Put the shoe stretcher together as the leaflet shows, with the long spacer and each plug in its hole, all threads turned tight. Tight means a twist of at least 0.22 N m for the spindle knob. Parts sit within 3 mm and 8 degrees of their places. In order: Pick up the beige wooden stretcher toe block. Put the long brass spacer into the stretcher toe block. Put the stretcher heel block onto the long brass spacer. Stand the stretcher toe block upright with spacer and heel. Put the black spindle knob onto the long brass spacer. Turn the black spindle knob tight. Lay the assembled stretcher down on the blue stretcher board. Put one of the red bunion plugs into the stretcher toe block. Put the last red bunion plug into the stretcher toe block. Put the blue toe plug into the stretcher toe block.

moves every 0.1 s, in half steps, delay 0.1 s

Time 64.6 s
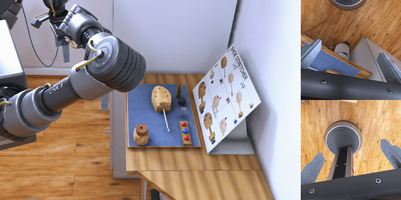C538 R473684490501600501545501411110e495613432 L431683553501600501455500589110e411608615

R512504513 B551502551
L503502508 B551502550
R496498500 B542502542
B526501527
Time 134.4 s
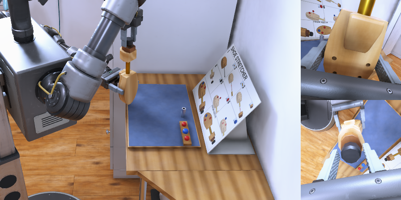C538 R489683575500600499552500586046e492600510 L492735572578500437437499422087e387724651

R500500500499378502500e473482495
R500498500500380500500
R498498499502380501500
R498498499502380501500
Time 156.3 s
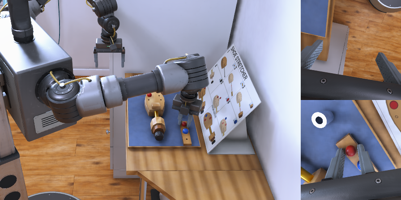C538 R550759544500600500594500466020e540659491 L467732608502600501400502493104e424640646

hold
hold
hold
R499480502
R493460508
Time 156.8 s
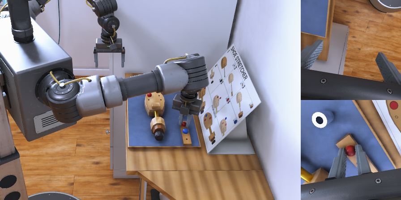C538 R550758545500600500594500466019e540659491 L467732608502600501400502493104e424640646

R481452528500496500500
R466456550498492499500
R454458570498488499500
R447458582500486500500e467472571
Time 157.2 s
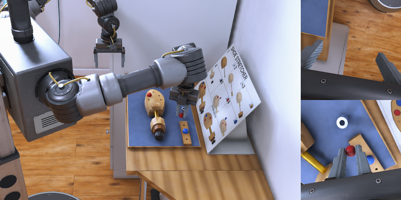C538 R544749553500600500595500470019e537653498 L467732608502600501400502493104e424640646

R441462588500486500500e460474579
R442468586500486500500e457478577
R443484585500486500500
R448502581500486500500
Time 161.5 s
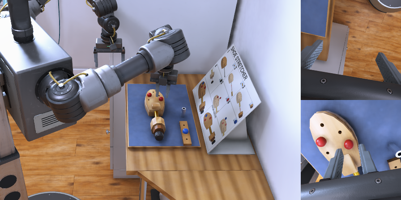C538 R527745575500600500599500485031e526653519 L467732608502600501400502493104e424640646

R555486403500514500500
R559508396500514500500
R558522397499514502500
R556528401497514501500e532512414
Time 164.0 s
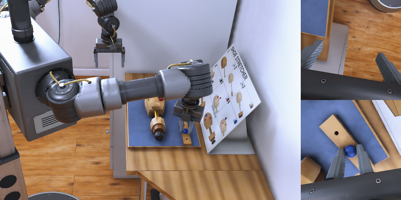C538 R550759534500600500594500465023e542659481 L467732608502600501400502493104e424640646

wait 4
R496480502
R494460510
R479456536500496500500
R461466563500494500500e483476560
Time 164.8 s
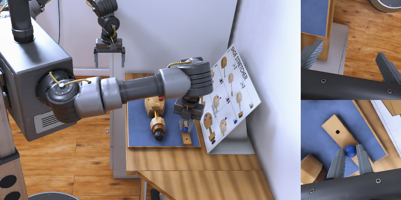C538 R550754536500600500594500466023e541655483 L467732608502600501400502493104e424640646

R449472586498492499500e476480584
R444470599500490500500e469478591
R441470604500490500500
R440470602500490500500
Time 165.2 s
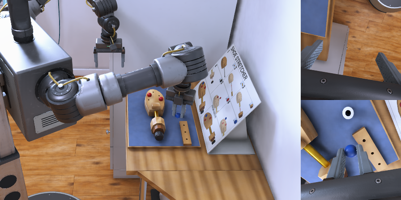C538 R541749550500600500596500471023e537652495 L467732608502600501400502493104e424640646

R441472600500492500500
R440470602502490501500
R441474604502490501500
R442478603500490500500e431492594
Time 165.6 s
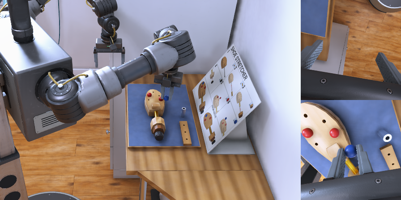C538 R528742573500600500598500478023e525650518 L467732608502600501400502493104e424640646

R450494593500490500500
R458508582501490498500
R476528556501492498500
R492536533500492500500
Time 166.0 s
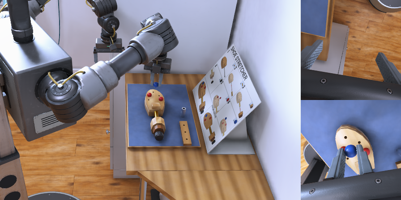C538 R519741590500600499599500484023e515651531 L467732608502600501400502493104e424640646

R505528512
R502512504
hold
hold
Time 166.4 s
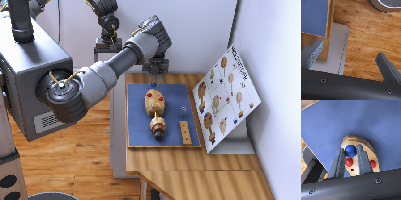C538 R518746594500600499599500487023e511656536 L467732608502600501400502493104e424640646

hold
R500502488
R500506481
R500510481
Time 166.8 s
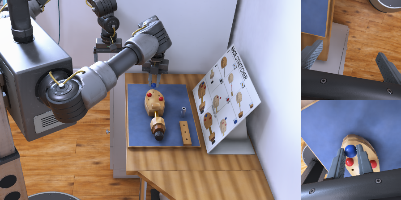C538 R518746593500600499599500487023e513655534 L467732608502600501400502493104e424640646

R497514489
R499514495
R500510500
R500506500
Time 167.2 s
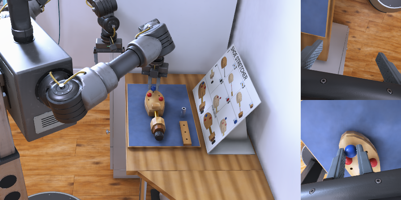C538 R517749591500600499599500487023e514657534 L467732608502600501400502493104e424640646

R500506500
R501506498
R500508500
hold
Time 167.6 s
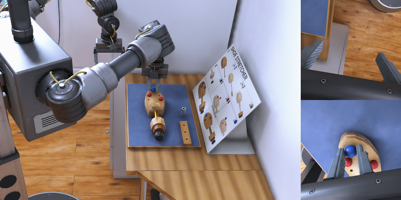C538 R518750591500600499599500487023e514658534 L467732608502600501400502493104e424640646

hold
hold
R501502498
R501506498
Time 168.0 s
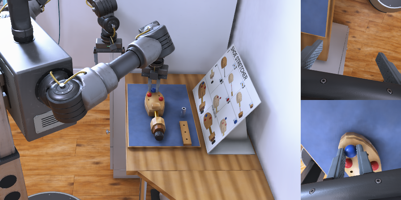C538 R517751591500600499599500487023e514658534 L467732608502600501400502493104e424640646

R500510500
R500510500
hold
hold
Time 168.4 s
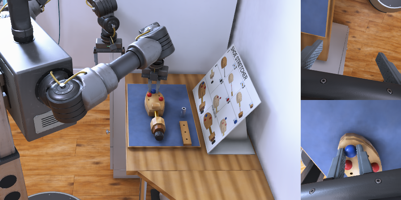C538 R518752591500600499599500487023e514659534 L467732608502600501400502493104e424640646

R498502499500500500512
hold
hold
hold
R500490500
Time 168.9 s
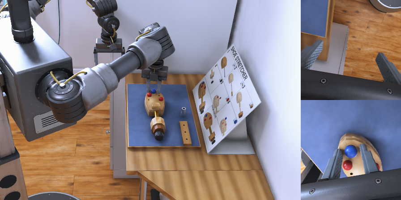C538 R517753591500600499599500487035e515659534 L467732608502600501400502493104e424640646

R500472500
R500448500
R500426500e494444490
R500410500
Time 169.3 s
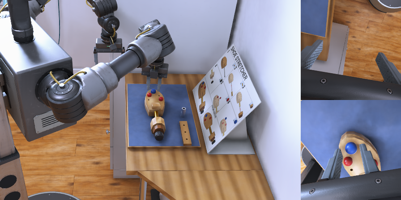C538 R517748591500600499599500487035e514656533 L467732608502600501400502493104e424640646

R498404499
R498406499500500500500
R500410500
R500426500e478448494
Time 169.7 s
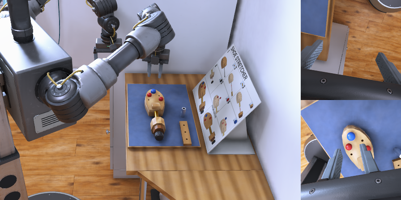C538 R517727591500600500599500487035e512641531 L467732608502600501400502493104e424640646

R500444500e477452496
R500466500e483468497
R500484500e491484499
hold
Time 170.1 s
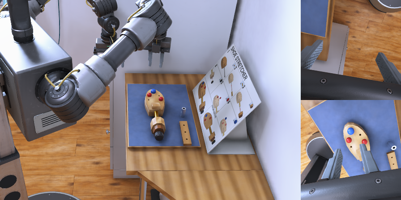C538 R517717591500600500599500487035e509634530 L467732608502600501400502493104e424640646

hold
hold
hold
hold
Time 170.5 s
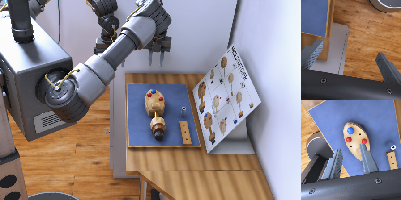C538 R517717591500600500599500487035e508634530 L467732608502600501400502493104e424640646

hold
hold
hold
hold
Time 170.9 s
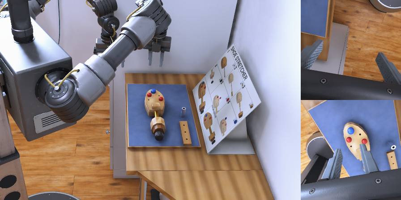C538 R517717591500600500599500487035e508634530 L467732608502600501400502493104e424640646

hold
hold
hold
hold
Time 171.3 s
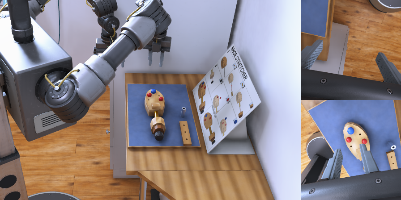C538 R517717591500600500599500487035e508634530 L467732608502600501400502493104e424640646

done
